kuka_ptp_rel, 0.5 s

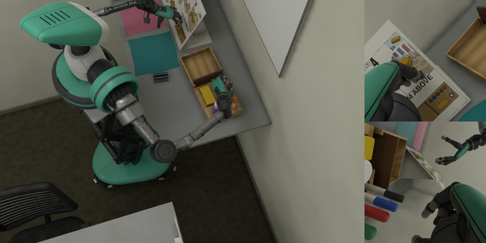R joints -7 62 2 94 130 -52 -152, 492 -347 207, 88 22 -43, -23 97 2, 17, tips 15 24 124, 15 69 126, 6 44 74, -10 40 66, -21 39 59. L joints 28 34 -32 110 41 -71 6, 491 102 182, 7 -4 -100, -82 57 -8, 96, tips 15 12 123, 21 -103 125, 4 -107 125, -13 -107 121, -27 -101 104. Torso joints 448. Base. Camera -179 -951 1761, 22 34 -92, 78 -62 -4

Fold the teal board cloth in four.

R: PTP_REL {A1 0.05, A2 0.00, A3 -0.05, A4 -0.02, A5 -0.02, A6 0.00, A7 0.01}
R: GRIP(90.2)
R: SET_thumb({thumb_x -0.1, thumb_y -36.8, thumb_z -0.8})
R: SET_index({index_x 4.5, index_y 32.6, index_z -0.6})
R: SET_middle({middle_x -2.3, middle_y 60.0, middle_z 51.5})
R: SET_ring({ring_x -4.9, ring_y 47.3, ring_z 57.8})
R: SET_little({little_x -3.4, little_y 33.0, little_z 50.4})
